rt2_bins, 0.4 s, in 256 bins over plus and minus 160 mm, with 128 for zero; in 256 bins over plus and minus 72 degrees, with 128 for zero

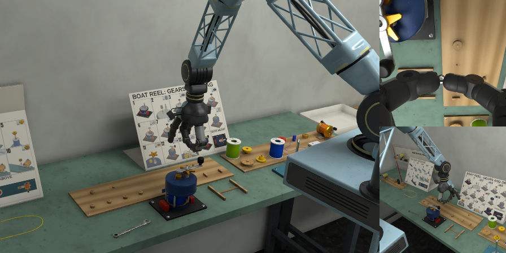R 684 74 160, 0 0 -100, 98 -20 0, 3, tips 0 -16 158, 30 94 176, 0 10 160, -30 95 176. Base. Camera -475 1153 926, 68 -62 -40, -65 -75 7

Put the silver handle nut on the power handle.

0 95 165 143 128 128 188 255 128 128 128 128 128 128 128 128 128 128 128 128 128 128 128
